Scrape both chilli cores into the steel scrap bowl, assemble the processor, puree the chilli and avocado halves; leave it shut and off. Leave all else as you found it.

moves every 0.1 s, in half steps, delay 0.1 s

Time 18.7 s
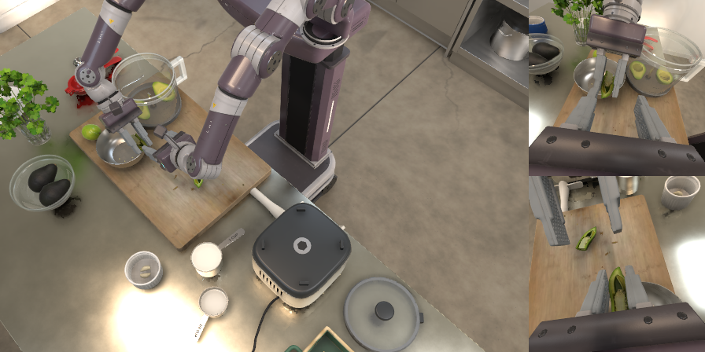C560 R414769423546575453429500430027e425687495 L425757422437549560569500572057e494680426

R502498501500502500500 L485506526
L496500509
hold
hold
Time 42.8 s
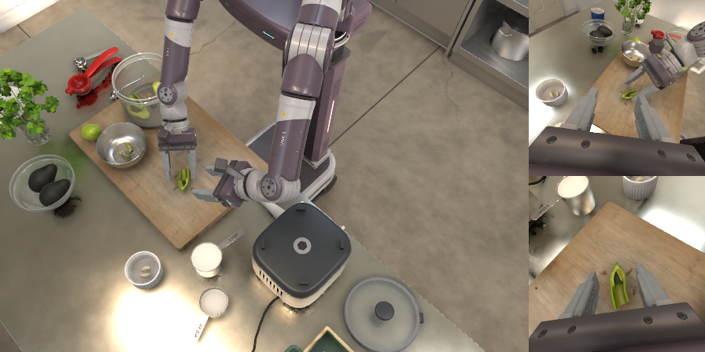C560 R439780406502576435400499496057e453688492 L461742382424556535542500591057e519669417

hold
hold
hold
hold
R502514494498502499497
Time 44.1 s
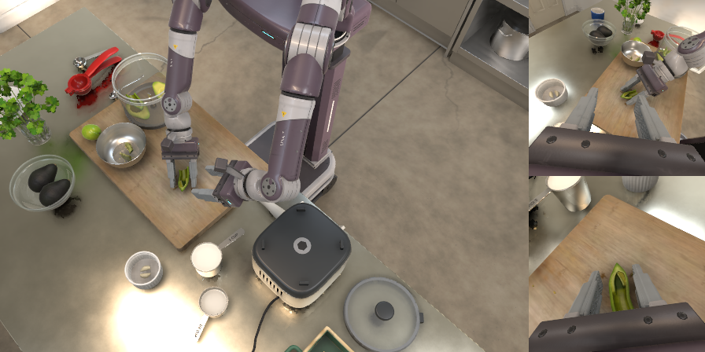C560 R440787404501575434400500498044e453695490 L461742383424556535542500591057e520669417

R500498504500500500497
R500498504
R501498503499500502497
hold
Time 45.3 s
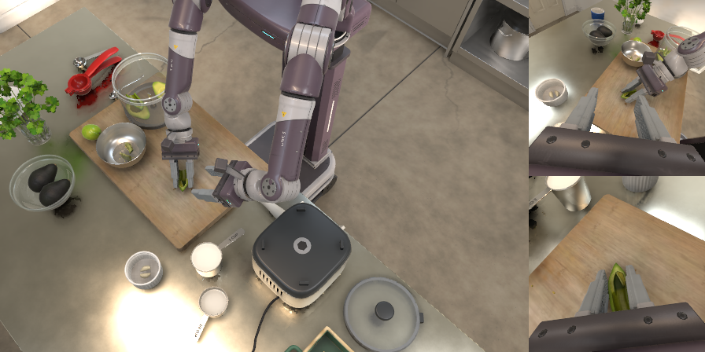C560 R440787404501575434400500498028e453696490 L461742382424556535542500591057e520669417

hold
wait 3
R498472504
R496446509503496499500
R487432531507490499500
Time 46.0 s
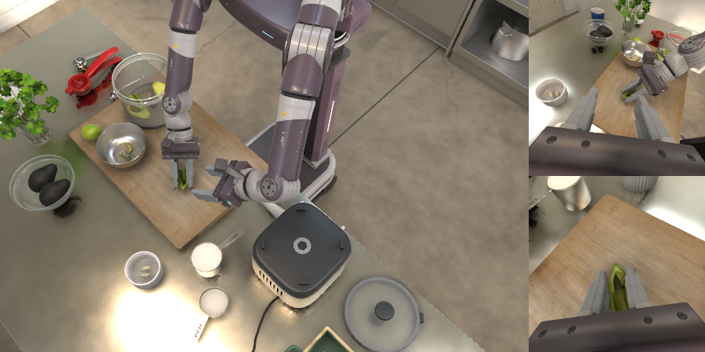C560 R439786404501575434400500498027e453694490 L461742382424556535542500591057e520669417

R479428554514484497500
R473424569517482496500
R471426579519480497500
R469428585519480497500
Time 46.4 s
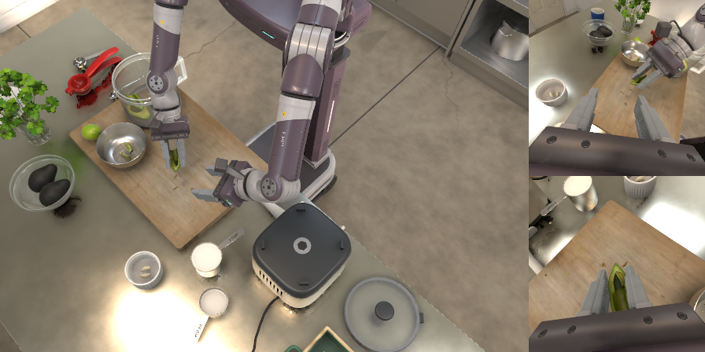C560 R435771413508580441401502489027e448673491 L461742382424556535542500591057e520669417

R470430587519480497500
R473434591517480496500
R473438595519480497500
R472440597519480495500
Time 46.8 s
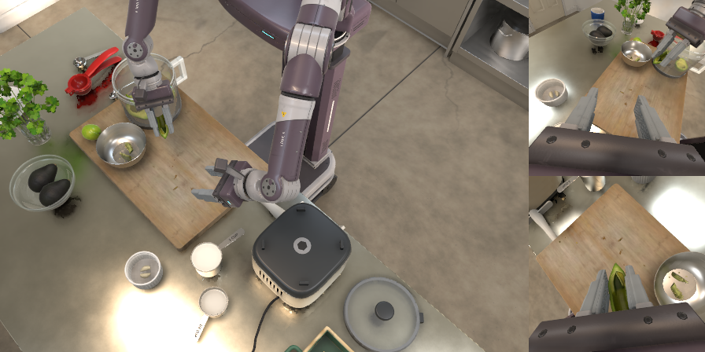C560 R428755434518587455404506474027e441650501 L461742382424556535542500591057e520669416

R474444600519480495500
R476452605521478496500
R479462608523476497500
R479480613526472496500
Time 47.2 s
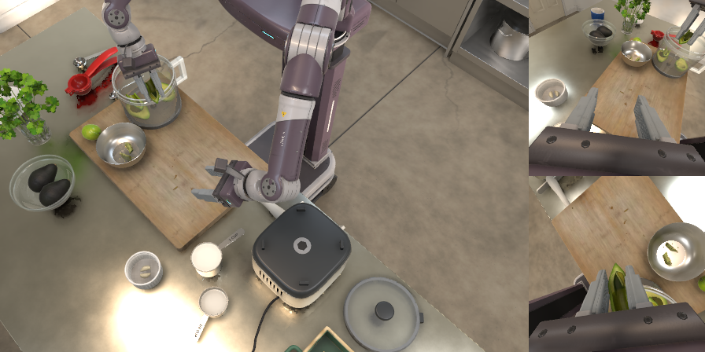C560 R424745452525591468408512463027e438642508 L461742383424556535542500591057e520669416

R480500609528470494500
R488522586526472496500
R493534558520478498500
R498524532513488499500
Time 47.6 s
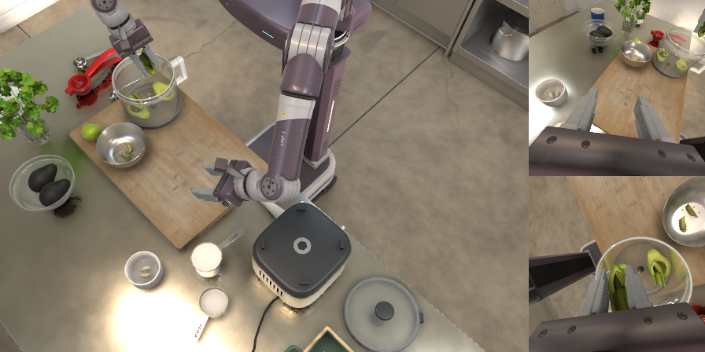C560 R420745473532594490417523449027e434640512 L461742383424556535542500591057e520669416

R501508513
hold
hold
hold
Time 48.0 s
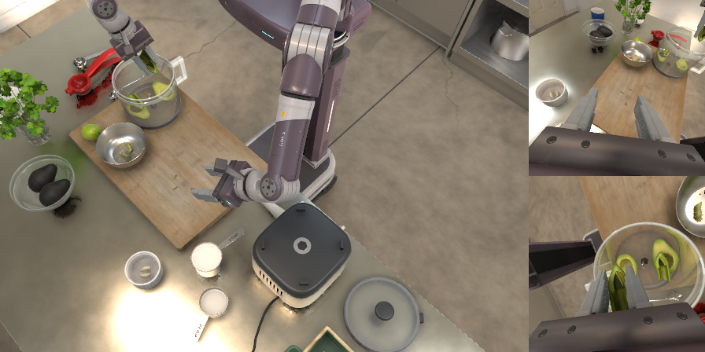C560 R419748476533594497420526446027e433642511 L461742382424556535542500591057e520669417

hold
R499500502
hold
R501514503
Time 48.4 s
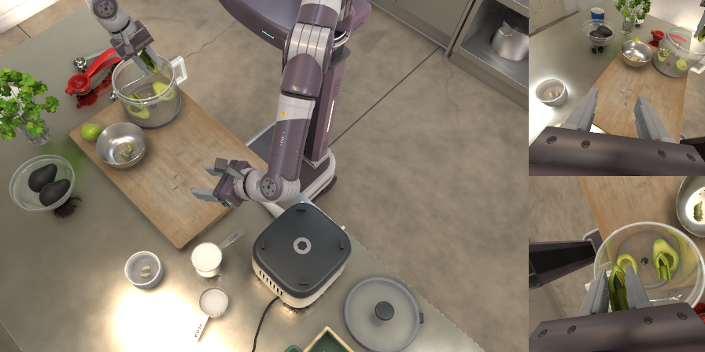C560 R419748477533594497420526446027e433642511 L461742383424556535542500591057e520669416

R505540504
R507562505
R507576503
R507578503
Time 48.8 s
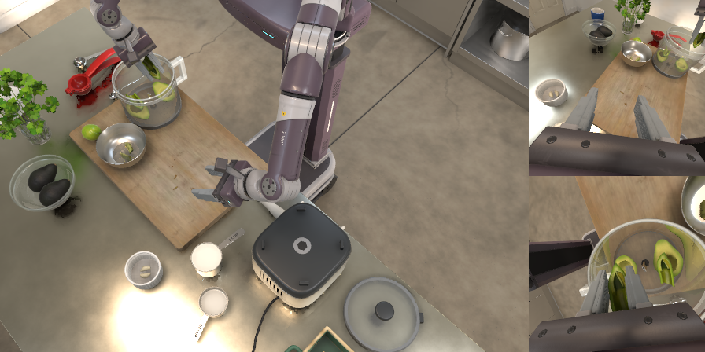C560 R420756477533594497420527446027e431647508 L461742383424556535542500591057e520669417

R507574505
R508562508
R507546509
R504534512
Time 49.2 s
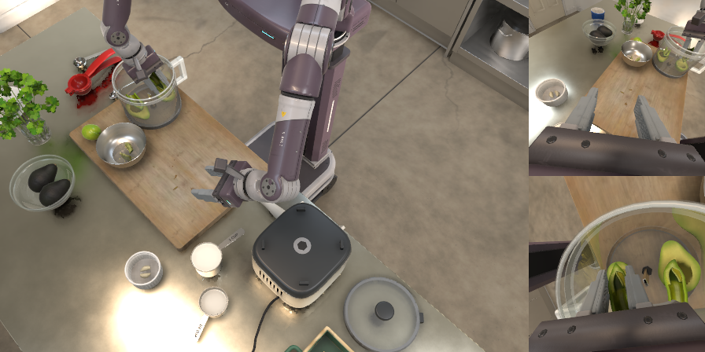C560 R421772477533594498420527446027e427658504 L461742382424556535542500591057e520669417

R503530514
R502522512500500500511
hold
hold
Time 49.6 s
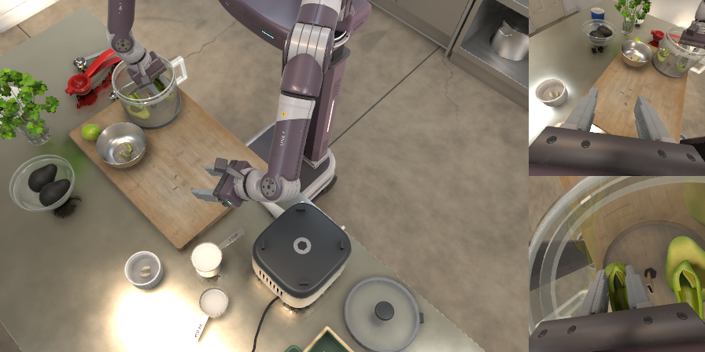C560 R422779479533594497420527446038e425663503 L461742383424556535542500591057e520669417

hold
hold
hold
hold
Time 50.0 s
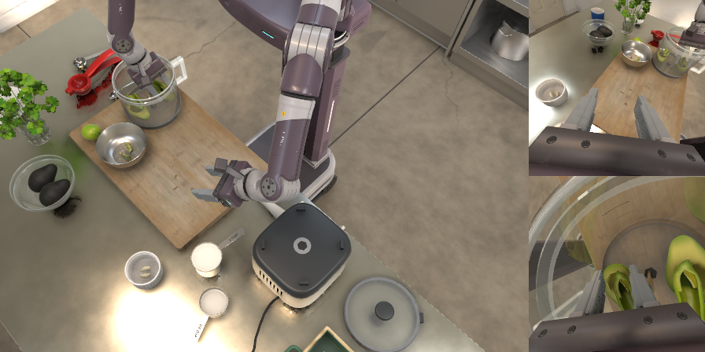C560 R422779479533594497420527446038e425663503 L461742383424556535542500591057e520669417

R498478495
R496452488
R496430490
R495418496
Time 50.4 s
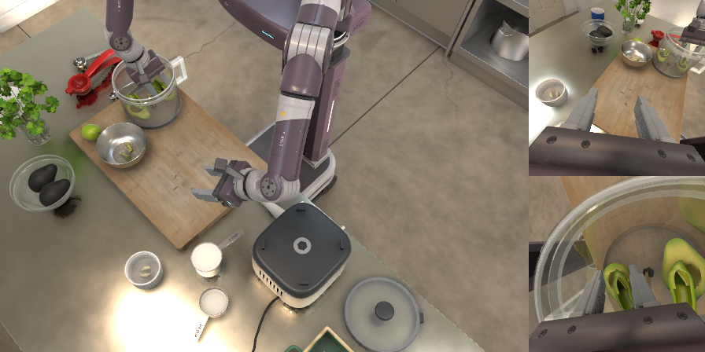C560 R422774478533594497420527446038e426659504 L461742382425556535542500591057e520669416

R494404500
R493400506
R495416522
R499440545
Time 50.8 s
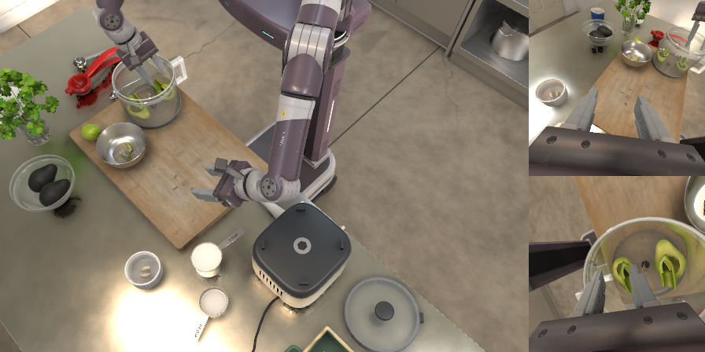C560 R420755477533594497420526446038e431646509 L461742383424556535542500591057e520669416

R501462576504504495500
R504480599508514490500
R507490583519532480500
R509492556531550472497
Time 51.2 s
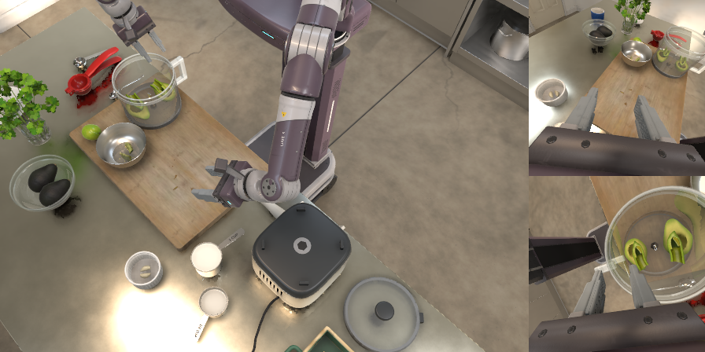C560 R420746491535594498418530450038e433638519 L461742382424556535542500591057e520669416

R510492539539560464500
R510492532540564462500
R511496531540566461500
R511496531540566461500
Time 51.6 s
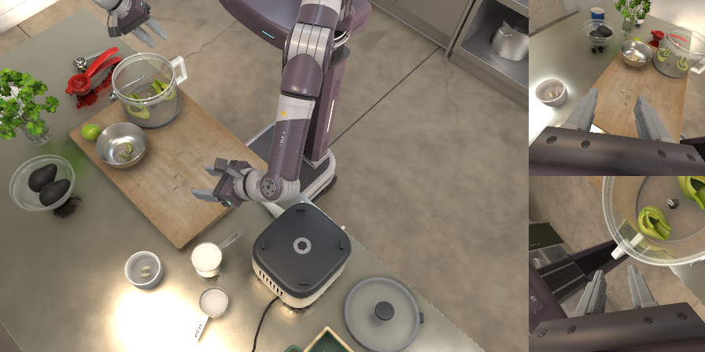C560 R422744500557582501418557497035e425641521 L461742382425556535542500591057e519669416

R512500529540566462500
R512502522540566462500
R513508516540566462500
R510512513540566462500
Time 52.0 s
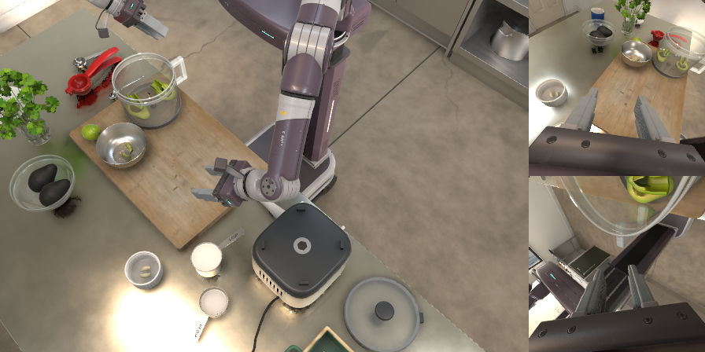C560 R425744506577562487455569557035e413651528 L461742383424556535542500591057e520669417

R510520508540566462500
R511526505538566462500
R513532499538566462500
R513540495540566462500
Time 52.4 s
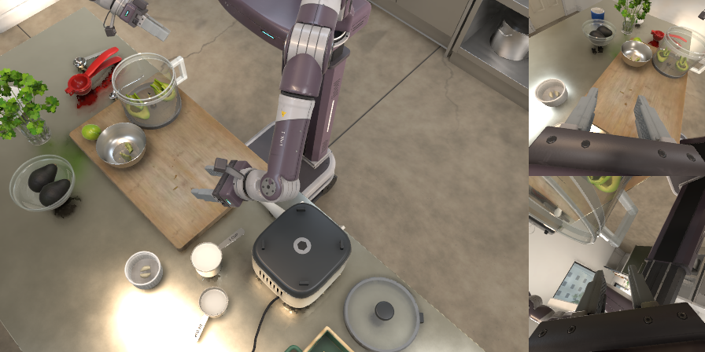C560 R427748507581548466502556583035e407658534 L461742383425556535542500591057e520669416

R513548490539564464500
R512554488538562466500
R510554487534554471500
R510550487528546475500
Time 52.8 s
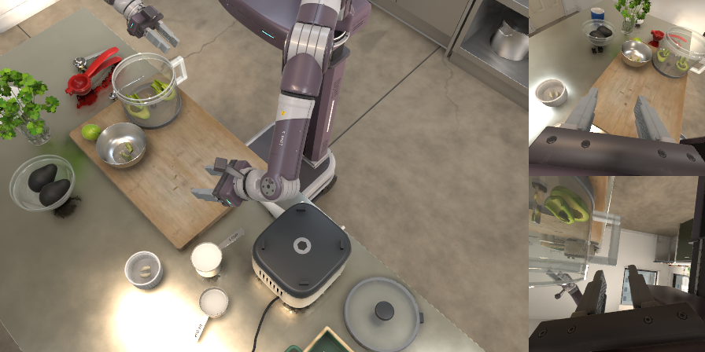C560 R429758505571540442554523581035e402668540 L461742383425556535542500591057e520669416

R509538489520536482500
R508528492515524489500
R503514497509512495500
Re510506502
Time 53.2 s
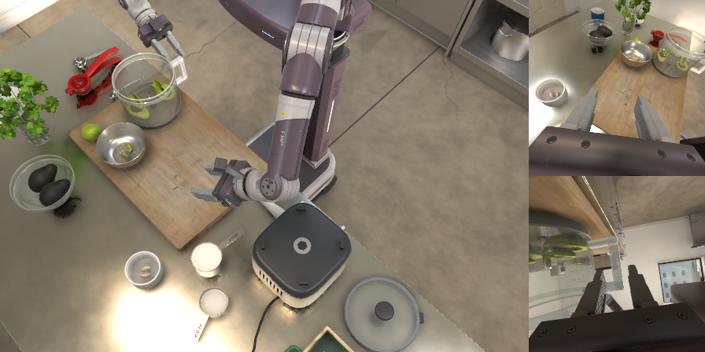C560 R431767502559541430576501565035e401675543 L461742383425556535542500591057e519669416

hold
R502498501500500500500
hold
hold
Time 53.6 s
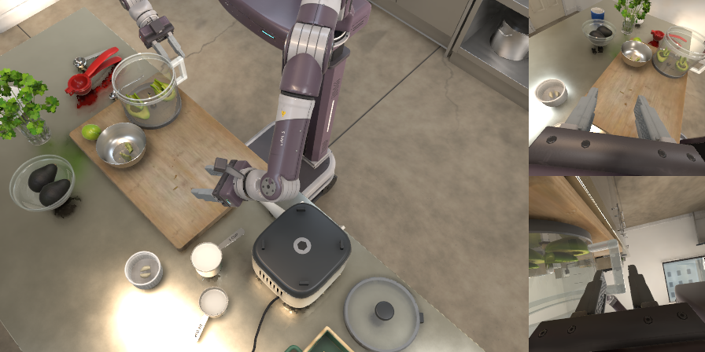C560 R431768502558541430577500564035e402676543 L461742383425556535542500591057e519669416

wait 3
R502500501
hold
R502498501
R502498501
hold
R506502496
R514510488
R521516481497500501500
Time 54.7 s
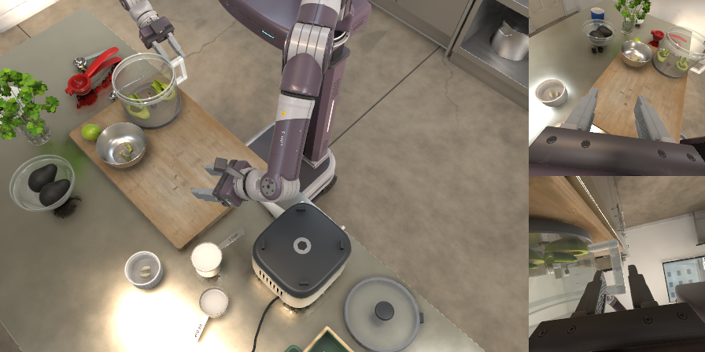C560 R431768501558541430577500564035e402676542 L461742383425556535542500591057e519669416

R523516477
R523514477
R525514476
R520510482
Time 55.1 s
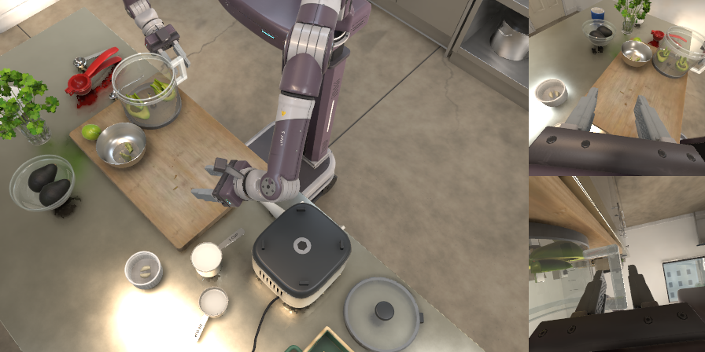C560 R435772496558540429577501564035e402680537 L461742383425556535542500591057e519669416

R509504493
hold
hold
R501498503500500500465
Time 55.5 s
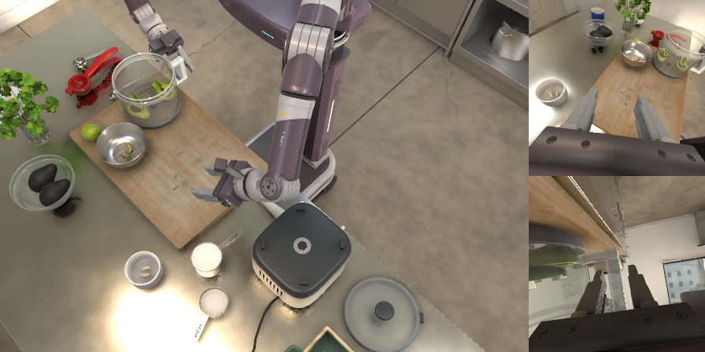C560 R438773493558541429577501564035e403682534 L461742383425556535542500591057e520669416

hold
hold
hold
hold
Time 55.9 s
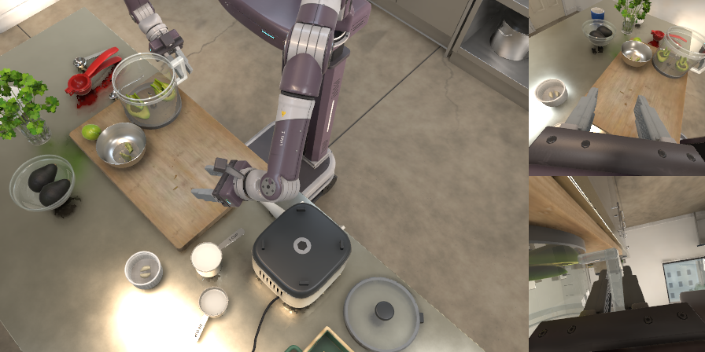C560 R438773493558541430577501564021e403681534 L461742383425556535542500591057e520669416

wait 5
R500494500498502504500 L483494519504504506506
R500488500494502508500 L462488538507506514519
R499478502492500510500 L441482558512508522500
R498464504492500508500 L428476574516510528514
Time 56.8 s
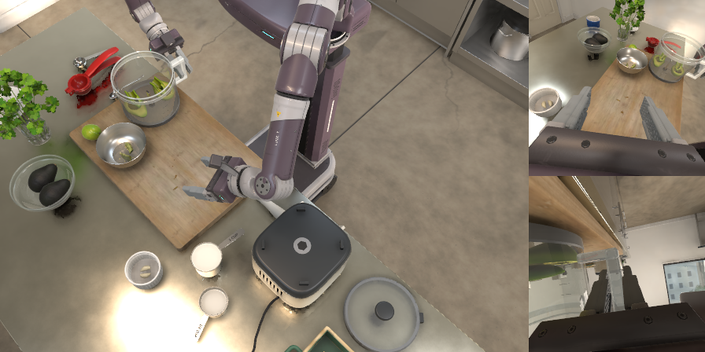C560 R438772493557541429577503564021e403680534 L455740388422549539544499590076e518670417

R499448502 L421476584517512531500
R497434501496500505500 L422474589518512534504
R495430496 L427474587518512534500
R488432488494496504500 L436476581517512531500
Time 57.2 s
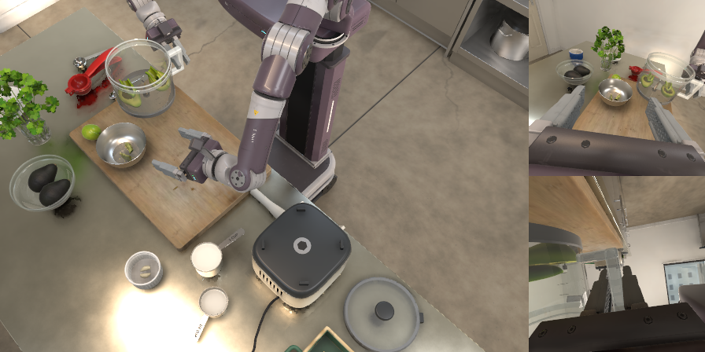C560 R437761493556542428577505563020e406670535 L438736405417525550552499585094e509673420

R471440475495494502500 L451482566514510523500
R453448461495494502500 L465486548510506517500
R448452454494494504500 L482492527506502511500
R446452453494494504500
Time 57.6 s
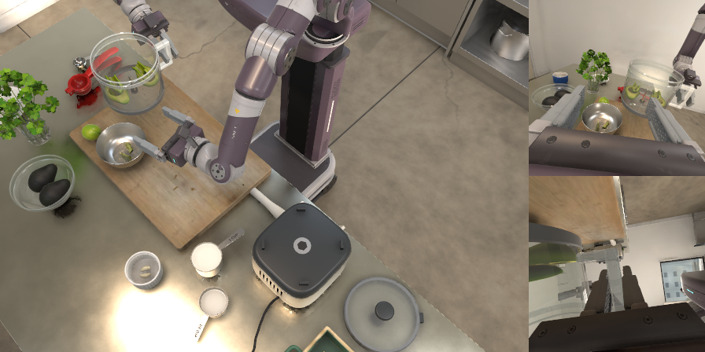C560 R430750487560541431574504567020e409660532 L428732417418508557557500582094e501677424

R447452456494494504500
R448454459494496504500
R454460465494496504500
R463468474
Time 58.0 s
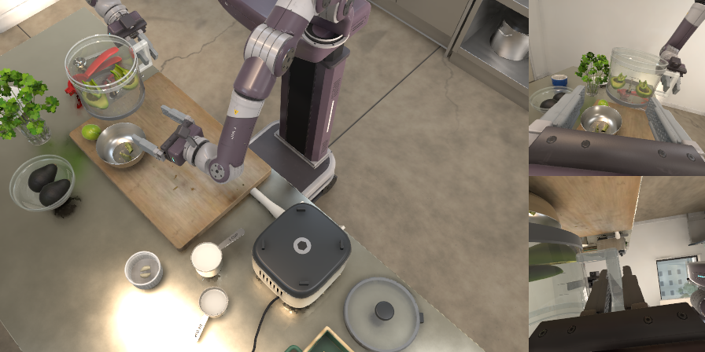C560 R418740477563541434571504571020e410655526 L428732418418507557557500582094e501678424

R480480485496500505500
hold
hold
hold
